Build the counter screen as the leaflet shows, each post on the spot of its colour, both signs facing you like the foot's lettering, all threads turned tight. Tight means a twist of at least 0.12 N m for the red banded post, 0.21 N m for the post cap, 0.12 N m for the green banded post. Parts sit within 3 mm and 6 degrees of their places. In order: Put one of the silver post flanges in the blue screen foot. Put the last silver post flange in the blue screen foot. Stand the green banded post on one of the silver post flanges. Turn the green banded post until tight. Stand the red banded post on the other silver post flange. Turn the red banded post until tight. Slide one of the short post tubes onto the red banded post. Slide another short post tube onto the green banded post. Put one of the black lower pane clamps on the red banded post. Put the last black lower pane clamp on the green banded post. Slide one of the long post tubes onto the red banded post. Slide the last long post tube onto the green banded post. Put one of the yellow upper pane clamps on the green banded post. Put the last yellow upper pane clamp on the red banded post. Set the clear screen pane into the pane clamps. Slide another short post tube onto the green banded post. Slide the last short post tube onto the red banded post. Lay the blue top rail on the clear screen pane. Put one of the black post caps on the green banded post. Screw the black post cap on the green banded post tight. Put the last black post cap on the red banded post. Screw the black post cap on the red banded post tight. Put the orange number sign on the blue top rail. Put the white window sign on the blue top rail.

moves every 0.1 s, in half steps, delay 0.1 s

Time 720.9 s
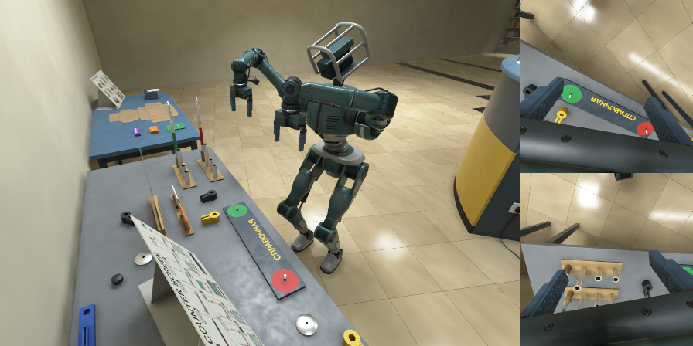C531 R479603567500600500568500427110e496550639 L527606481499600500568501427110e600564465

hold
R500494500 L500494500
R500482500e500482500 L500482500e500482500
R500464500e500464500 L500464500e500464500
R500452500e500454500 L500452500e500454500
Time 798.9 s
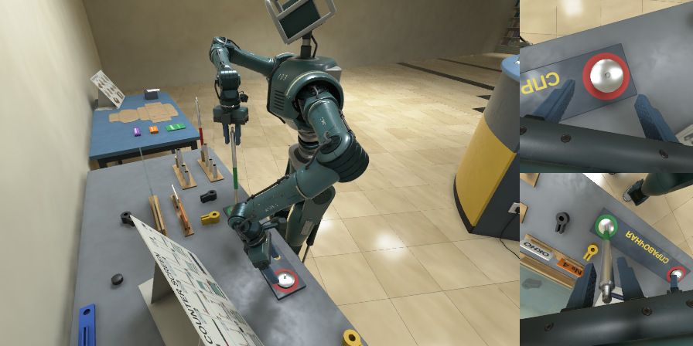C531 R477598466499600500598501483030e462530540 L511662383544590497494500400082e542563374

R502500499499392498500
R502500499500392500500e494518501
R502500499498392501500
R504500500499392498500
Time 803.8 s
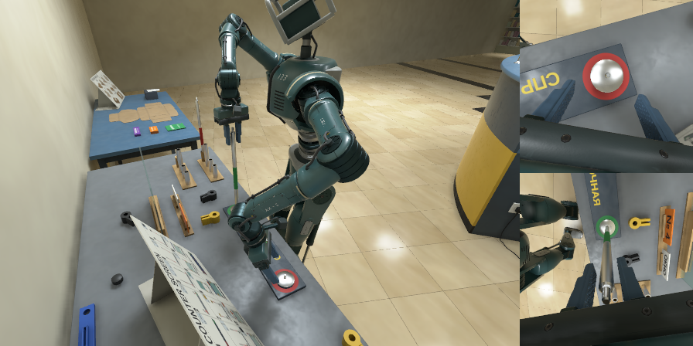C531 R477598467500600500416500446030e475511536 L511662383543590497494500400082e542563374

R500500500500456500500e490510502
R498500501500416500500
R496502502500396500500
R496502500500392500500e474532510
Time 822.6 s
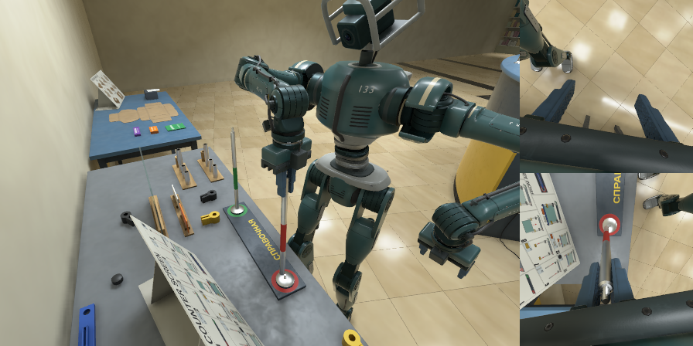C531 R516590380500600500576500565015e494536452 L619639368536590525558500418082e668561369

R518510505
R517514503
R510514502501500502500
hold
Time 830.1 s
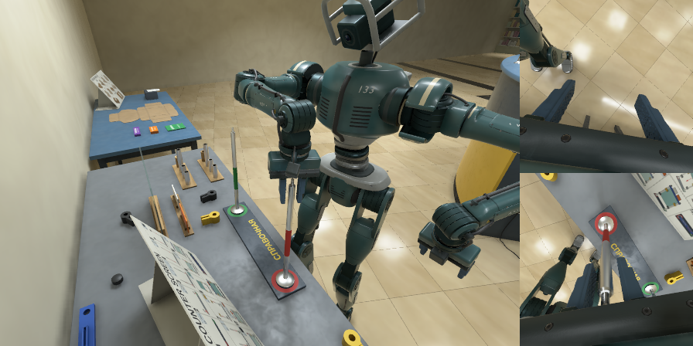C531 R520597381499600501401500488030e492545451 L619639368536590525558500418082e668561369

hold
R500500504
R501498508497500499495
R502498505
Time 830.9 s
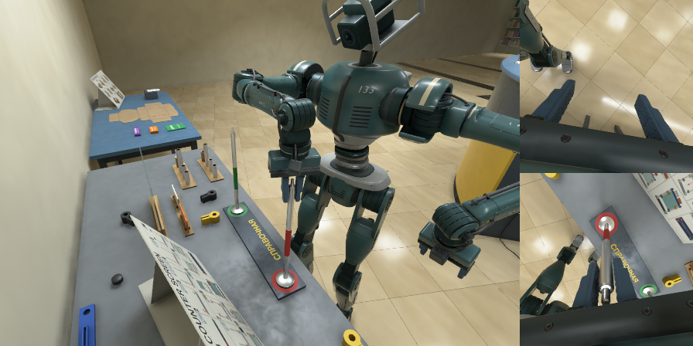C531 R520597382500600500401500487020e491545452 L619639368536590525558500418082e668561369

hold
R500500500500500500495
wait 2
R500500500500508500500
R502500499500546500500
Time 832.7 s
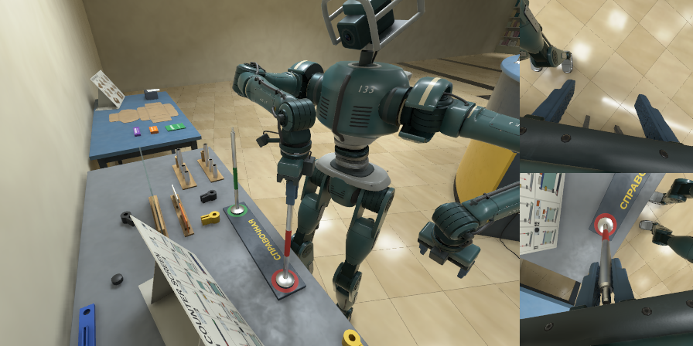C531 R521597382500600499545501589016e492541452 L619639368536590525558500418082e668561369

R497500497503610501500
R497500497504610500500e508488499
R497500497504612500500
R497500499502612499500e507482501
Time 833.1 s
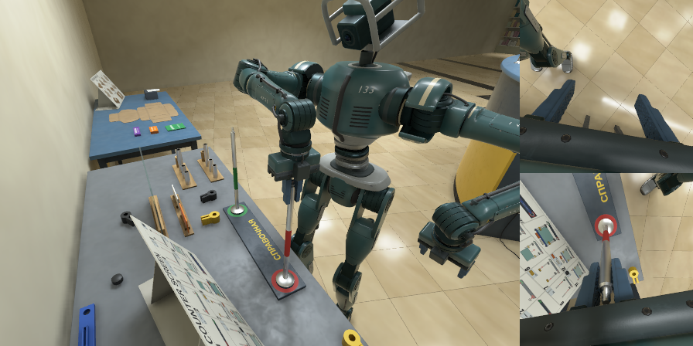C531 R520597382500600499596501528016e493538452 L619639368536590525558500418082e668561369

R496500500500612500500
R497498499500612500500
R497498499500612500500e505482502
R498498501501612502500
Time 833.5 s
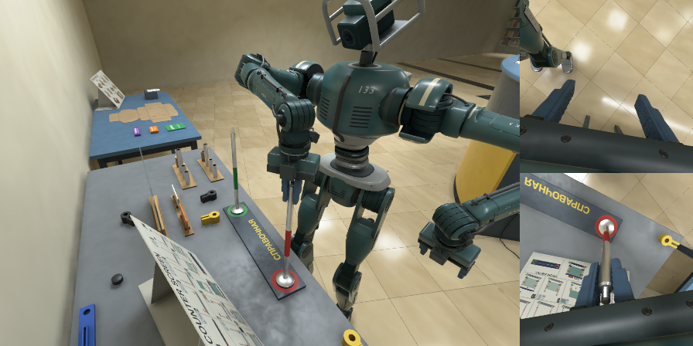C531 R520597382500600500586500449015e494534453 L619639368536590525558500418082e668561369

R498498501501612502500
R499498503503612501500e512480501
R501498502503612501500
R501498502503610501500
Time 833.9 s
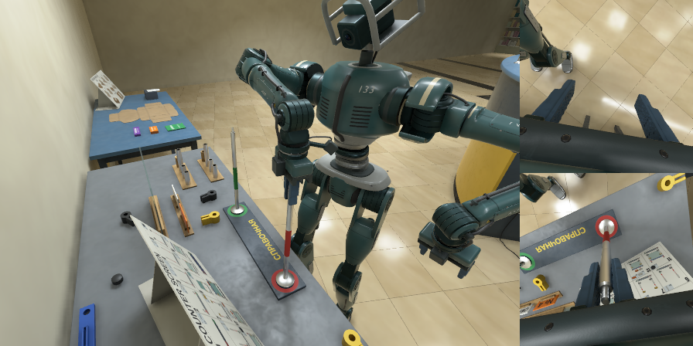C531 R520597382500600499521499402015e496530453 L619639368536590525558500418082e668561369

R501498502503610501500e517476499
R503498501503612501500
R503498501504604500500
R503496501504566500500
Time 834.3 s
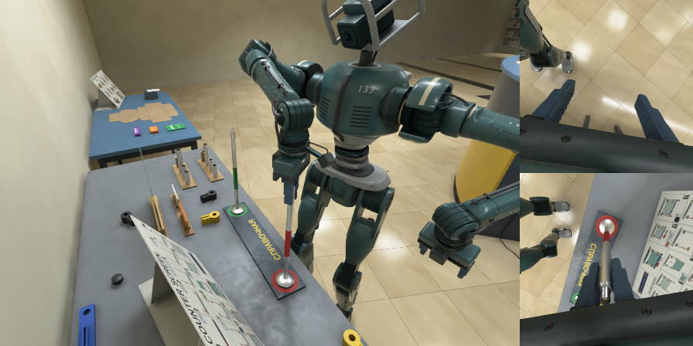C531 R520598382500600498443499418015e498526454 L619639368536590525558500418082e668561369

R503496501503524501514
hold
hold
R500502500502500499500
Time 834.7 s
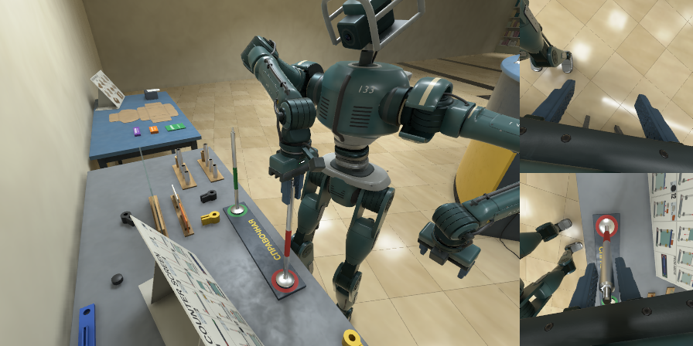C531 R520597382499600499421499438029e500524454 L619639368536590525558500418082e668561369

R500502500502492499500
R500502500502454499500e497506499
R497500499499414498500
R497500499499392498500
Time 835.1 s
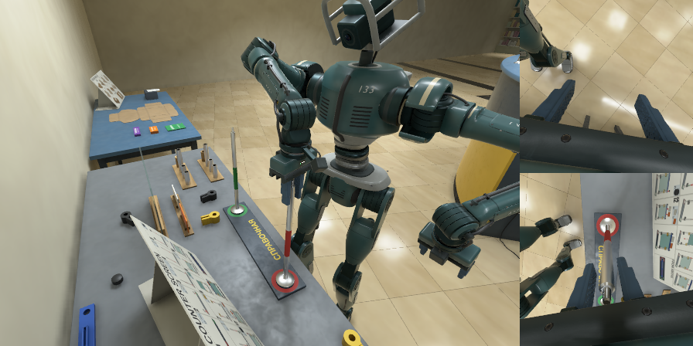C531 R520597382500600500431500428029e500525453 L619639368536590525558500418082e668561369

R496502500499388498500e485522500
R497502499499388498500
R499500498497388499500e489516500
R499500498497388499500
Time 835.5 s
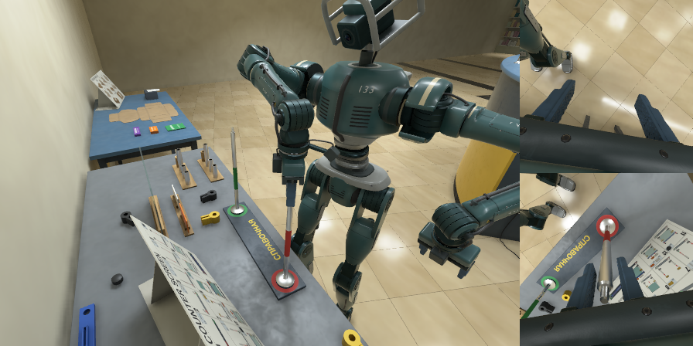C531 R520597382500600500504500400029e496530453 L619639368536590525558500418082e668561369

R499500498500388500500
R499502498500390500500e494520496
R502502499499388498500
R502500499499388498500e496512500
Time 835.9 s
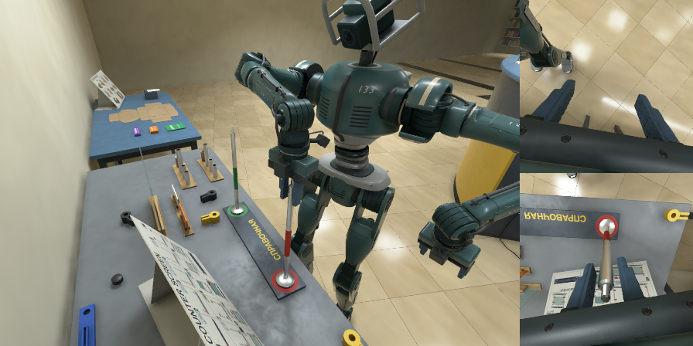C531 R520597382500600500576500435029e494534453 L619639368536590525558500418082e668561369

R502500499499388498500
R502500499499388498500
R502500499499388498500e498512496
R500500500499388498500
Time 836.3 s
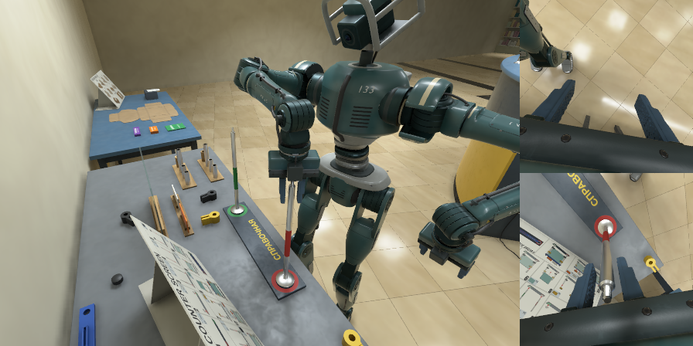C531 R520597382501600500599499512029e493538452 L619639368536590525558500418082e668561369

R502500499498388501500
R503502501497388499500e496510500
R503502501499388498500
R501500502499388498500
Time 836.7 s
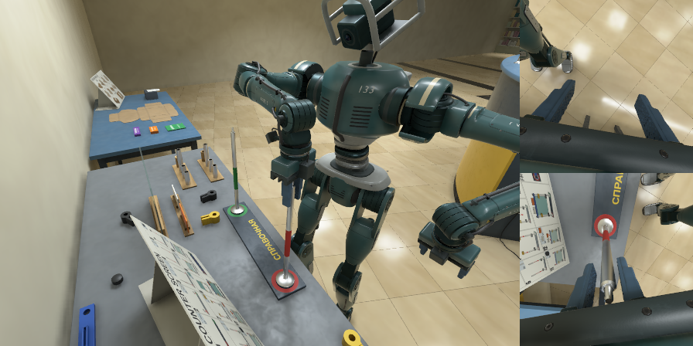C531 R521597381500600500559500581029e493540452 L619639368536590525558500418082e668561369

R501500502499388498500e497510499
R499500503499390498500
R501500502499390498500
R501500502499388498500e498506501
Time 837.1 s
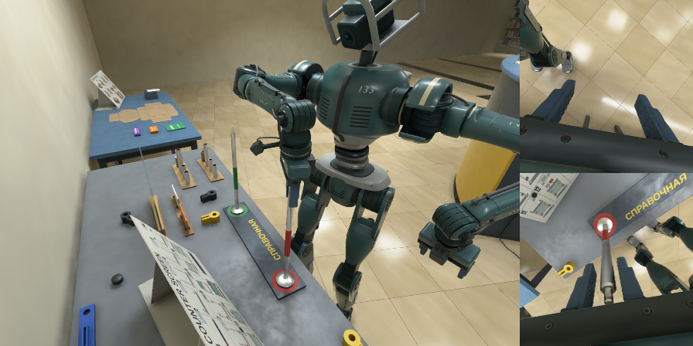C531 R521597382500600500481500598029e492542452 L619639368536590525558500418082e668561369

R498500501497388499500
R499500503497388499500
R499502503499388498500e496506502
R498500501499388498500
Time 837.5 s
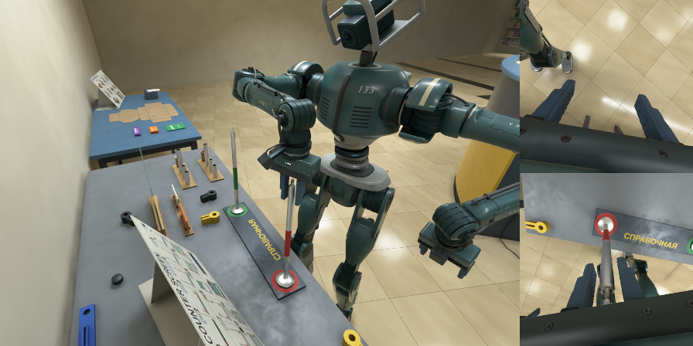C531 R521597382500600500415500552029e491545452 L619639368536590525558500418082e668561369

R498498501499396498500
R501500502500434500500
R500502500500476500500
R500500500500496500500
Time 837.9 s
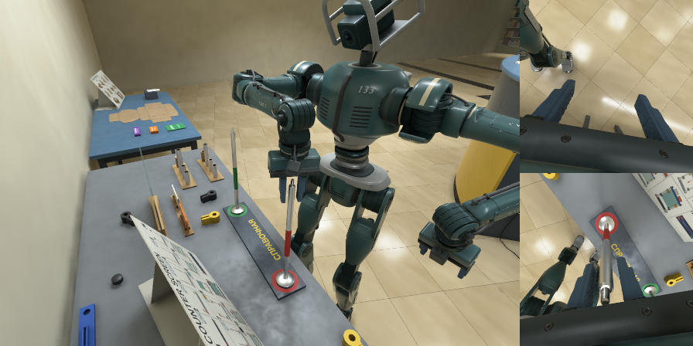C531 R520597383500600500401500486029e491546452 L619639368536590525558500418082e668561369

R500500500
R500500500500500500495
hold
hold
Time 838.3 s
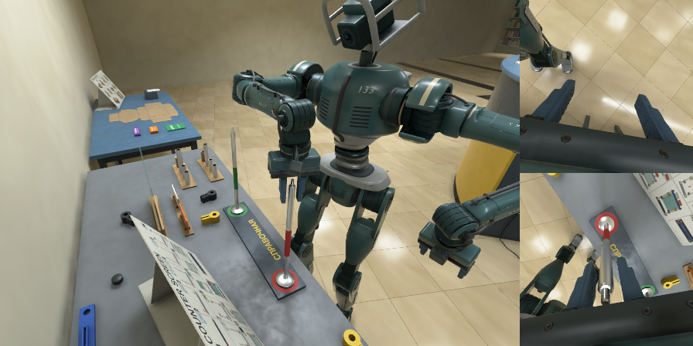C531 R520597383500600500401500484028e490546452 L619639368536590525558500418082e668561369

R500500500500500500495
hold
R500500500500500500495
hold
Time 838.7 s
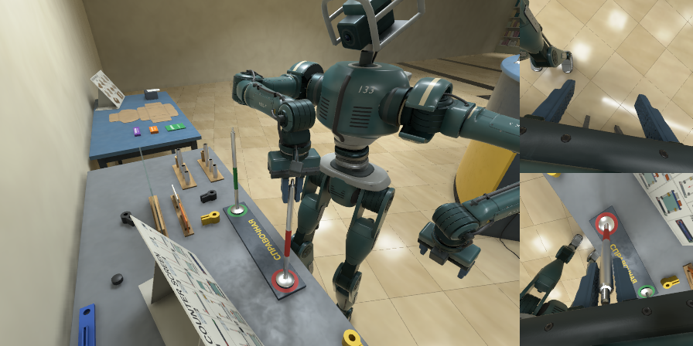C531 R520597382500600500401500484019e491546452 L619639368536590525558500418082e668561369

R500500500500500500495
hold
hold
R500500500500508500500
R502500499500546500500e502492499
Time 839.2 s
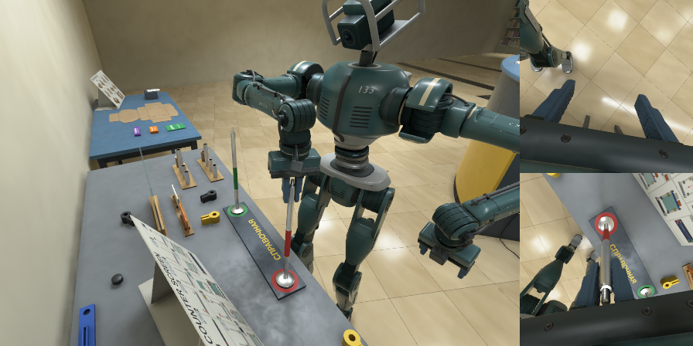C531 R520597382499600500401499484016e491546452 L619639368536590525558500418082e668561369

R502500499500588500500
R502500499500608500500
R501500497501610502500e505490498
R501500497501610502500
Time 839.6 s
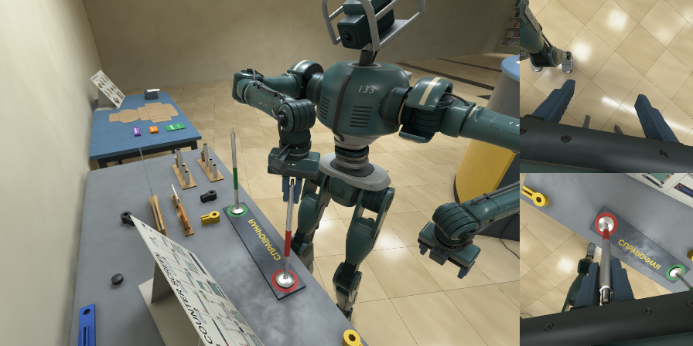C531 R521597382500600500407500537016e491545452 L619639368536590525558500418082e668561369

R501500497501612502500
R500500496502612504500e507488497
R498500496503612503500
R498500496503612503500e508486499
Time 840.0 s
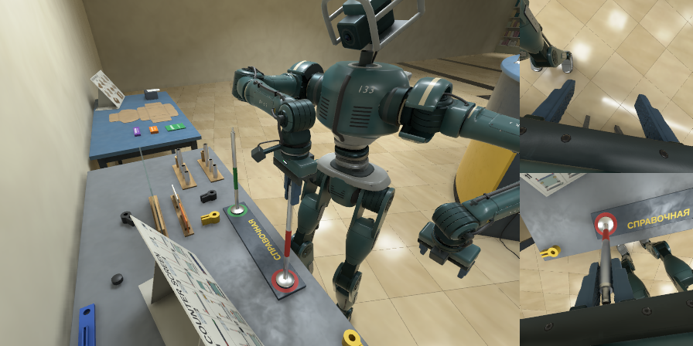C531 R521597382501600499463501593016e491543452 L619639368536590525558500418082e668561369

R498500496503610503500
R497500497503610503500
R497500497503612503500e509486496
R497498497504612500500
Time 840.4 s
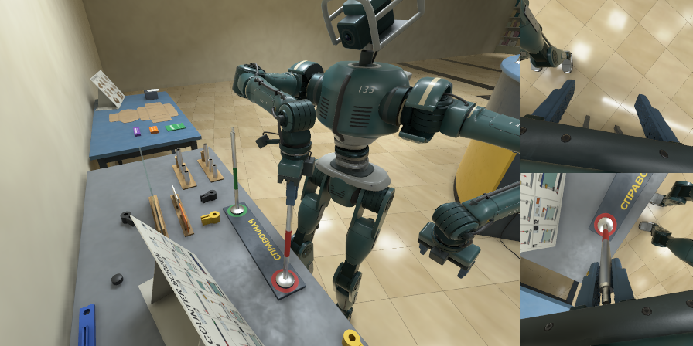C531 R521597382500600499542501591016e492541452 L619639368536590525558500418082e668561369

R497498497504612500500e508488499
R497498497503612501500
R496498500503612501500e506486499
R496498500502612499500
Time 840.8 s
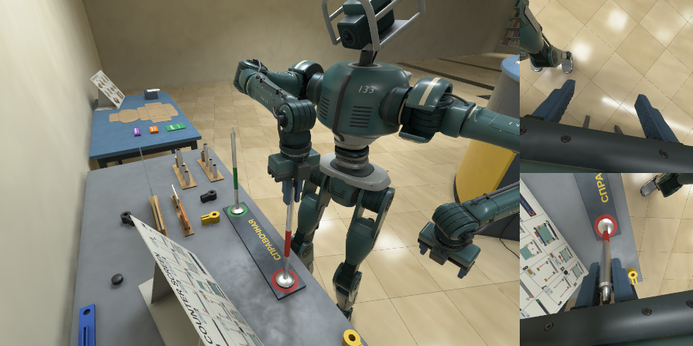C531 R520598382500600499595501530016e493538452 L619639368536590525558500418082e668561369

R497498499502612499500e507482501
R496498500502612499500
R498498501503612501500
R498498501501612502500e508480503
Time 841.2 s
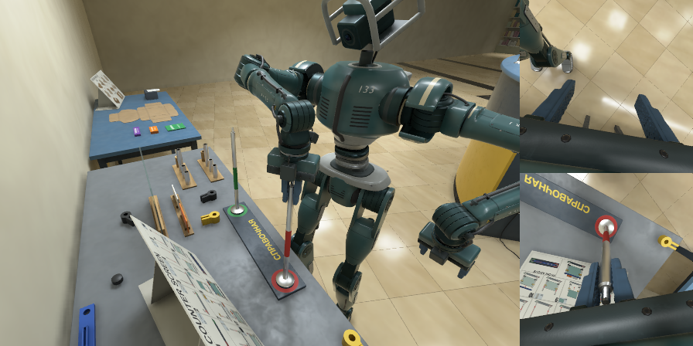C531 R520598382500600500587500451016e494535453 L619639368536590525558500418082e668561369

R498498501501610502500
R499498503501612502500e511478500
R501498502503612501500
R501498502503612501500e515478500
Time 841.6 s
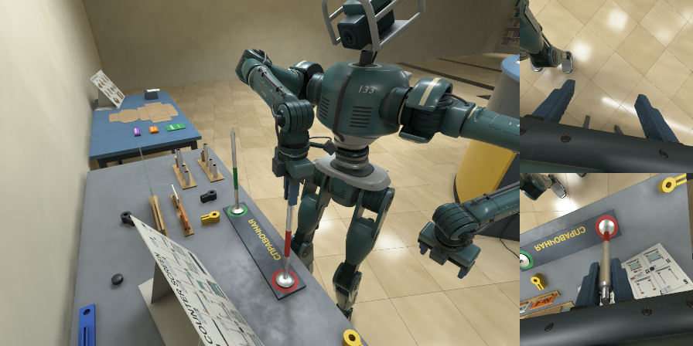C531 R520598382500600499523499403015e495531453 L619639368536590525558500418082e668561369

R501496502503610501500
R503496501503610501500
R503496501503604501500e521476497
R503496501503566501500
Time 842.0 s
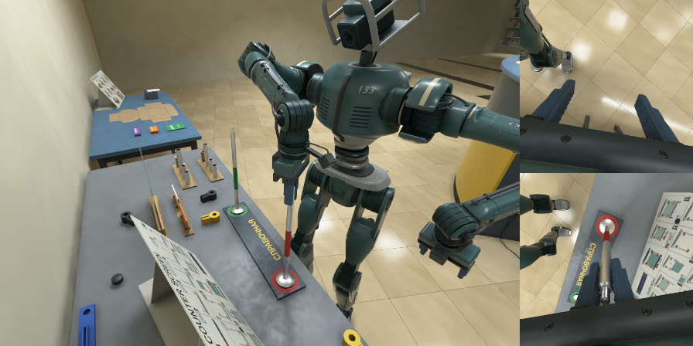C531 R520598382500600499445499416016e498527454 L619639368536590525558500418082e668561369

R502496499503526501514
R502496499
hold
hold
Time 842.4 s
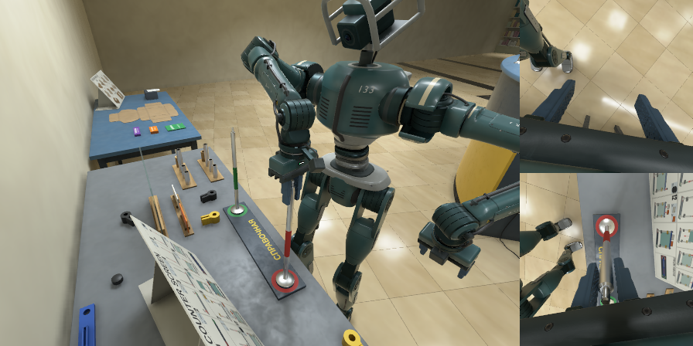C531 R520597382500600499422499437026e500524453 L619639368536590525558500418082e668561369

R501502502502492499500
R500502500500454500500
R497500499499412498500
R497500499499392498500e485520500
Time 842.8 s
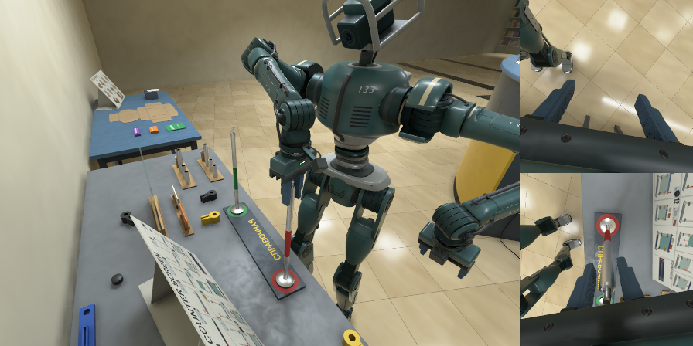C531 R520598382500600500432499427030e499526453 L619639368536590525558500418082e668561369

R497502499499388498500
R500500500500388500500
R497500499500388500500e490520498
R497500499499388498500
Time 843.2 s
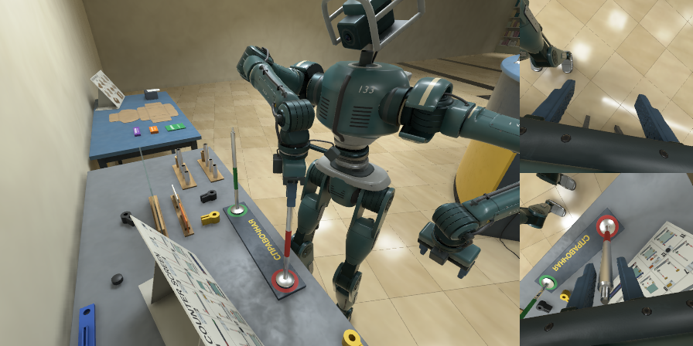C531 R520598382500600500506500400030e496531453 L619639368536590525558500418082e668561369

R499502498499388498500e493516499
R501502497499388498500
R501500497499388498500
R500500500499390498500e495514498
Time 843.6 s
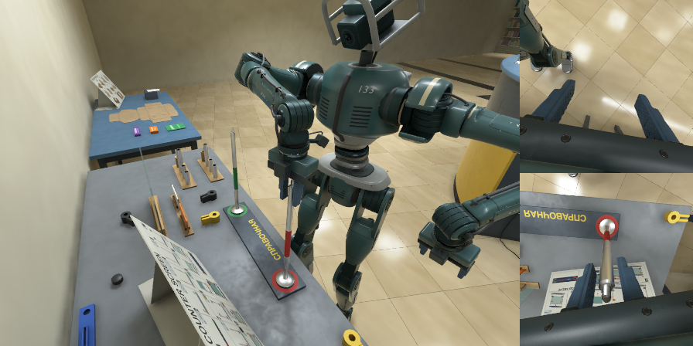C531 R520598382500600500578500437030e494534453 L619639368536590525558500418082e668561369

R502500499499390498500
R502500499497388499500
R502502499497388499500e497512497
R502502499499388498500
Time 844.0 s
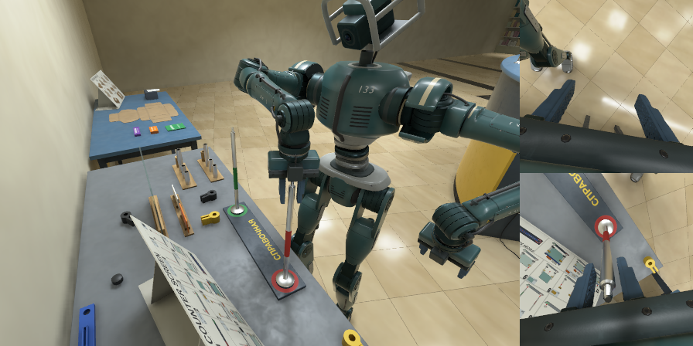C531 R520597381500600500599500514030e493538452 L619639368536590525558500418082e668561369

R502500499500388500500
R503500501500388500500e498508501
R503500501499388498500
R501500502499388498500
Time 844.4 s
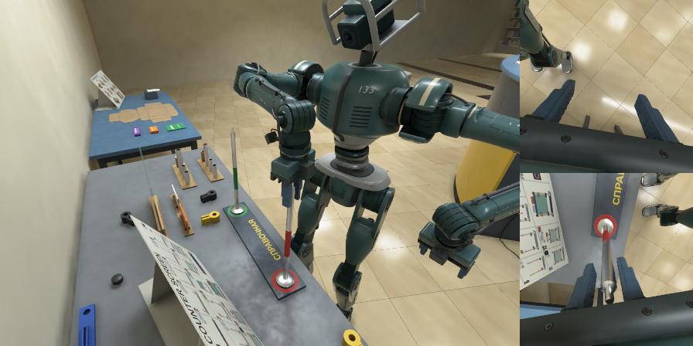C531 R520598381500600500557500582030e493541452 L619639368536590525558500418082e668561369

R501500502499388498500e496508502
R501500502499388498500
R501500502499388498500
R499502503499388498500e496506502
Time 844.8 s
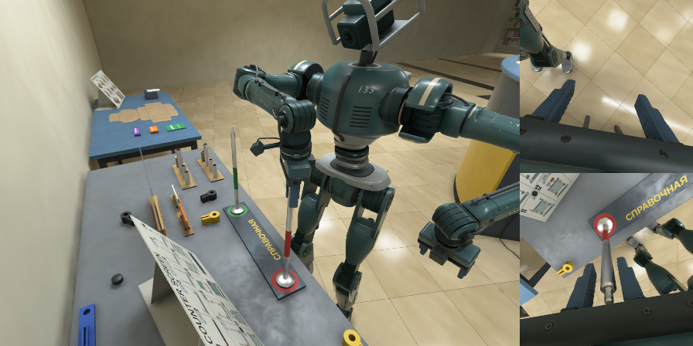C531 R521597382500600500478500598030e492543452 L619639368536590525558500418082e668561369

R499500503499388498500
R499500503499388498500
R499500503499388498500
R498500501499390498500e498504501
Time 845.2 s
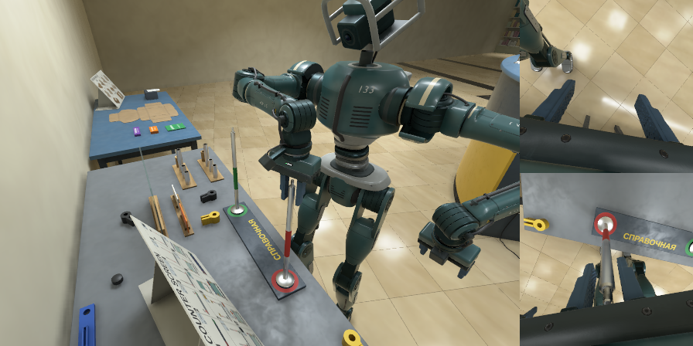C531 R521598382500600500413500550030e491545452 L619639368536590525558500418082e668561369

R498500501499396498500
R500500500499434498500
R500502500499474498500
R500500500500496500500
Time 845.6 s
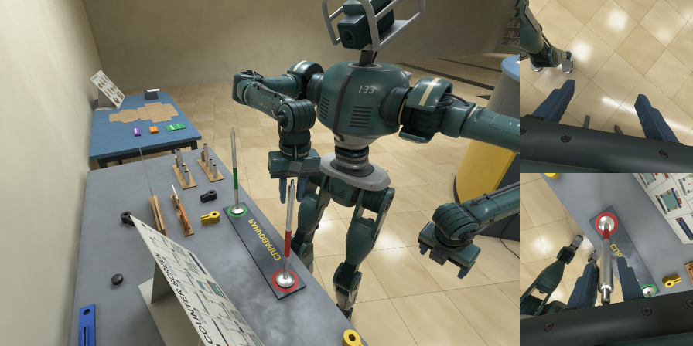C531 R520597383500600500401500484030e491546452 L619639368536590525558500418082e668561369

hold
R502500499500502500495
R500500500
R500500500
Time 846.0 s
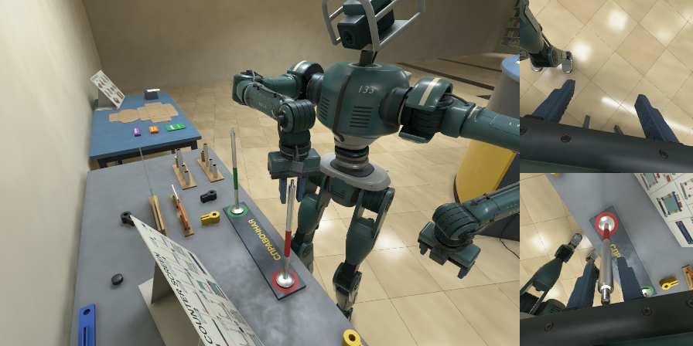C531 R520598382500600500402500482028e491546452 L619639368536590525558500418082e668561369

R500500500500500500495
hold
R500500500500500500495
hold
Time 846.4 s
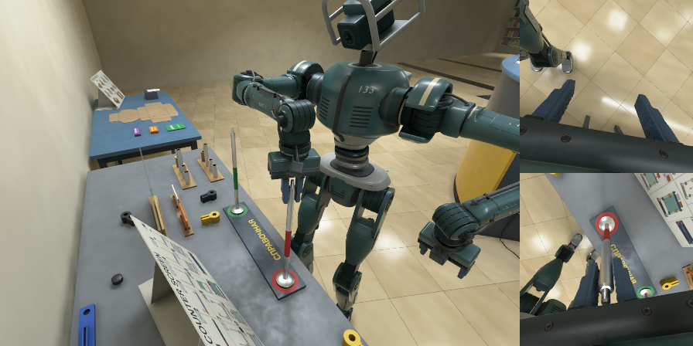C531 R520598382500600500402500482020e491546452 L619639368536590525558500418082e668561369

R500500500500500500495
hold
hold
R500500500499506498500
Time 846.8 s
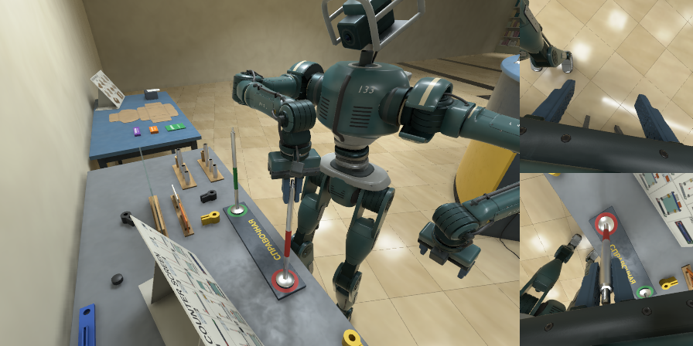C531 R520598382499600500402499482016e491546452 L619639368536590525558500418082e668561369

R502500499500544500500
R502500499500588500500e502490499
R502500499500608500500
R501500497501610502500
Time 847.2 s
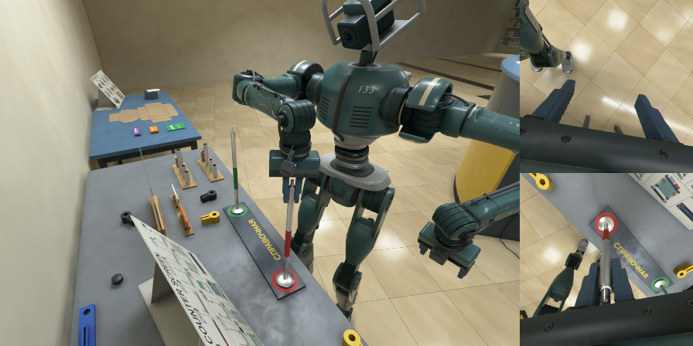C531 R520598382500600500401500514016e491545452 L619639368536590525558500418082e668561369

R501500497501612502500e505490498
R501500497501612502500
R500500496502612504500
R500500496503610503500e509488496
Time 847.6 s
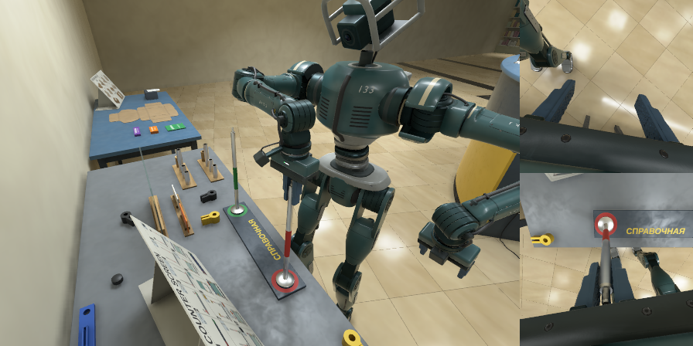C531 R521598382501600499443501582016e491544452 L619639368536590525558500418082e668561369

R498500496503610503500
R498500496503612503500
R498498496503612503500e509486496
R497498497503612503500
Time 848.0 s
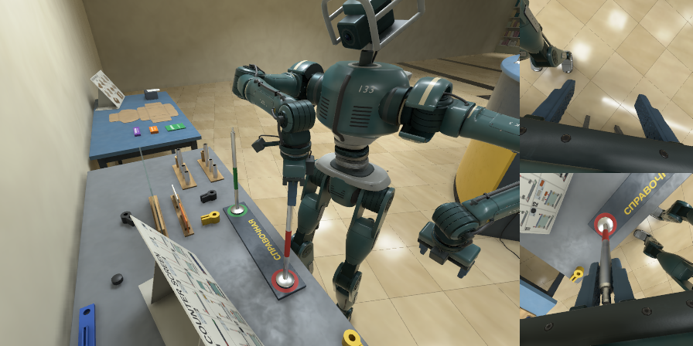C531 R521598382501600499521501598016e491542452 L619639368536590525558500418082e668561369

R497498497505612502500
R497498497504612500500e510486498
R497498497503612501500
R497498497503612501500
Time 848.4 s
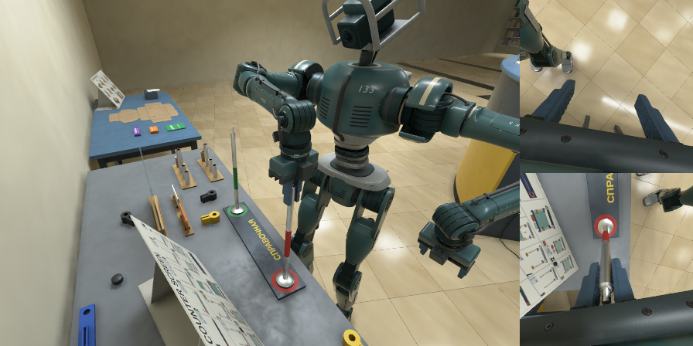C531 R521598382500600499586501551016e493539452 L619639368536590525558500418082e668561369

R495498498502612499500e504486500
R496498500502612499500
R497498499500610500500
R497498499501610502500e507484501
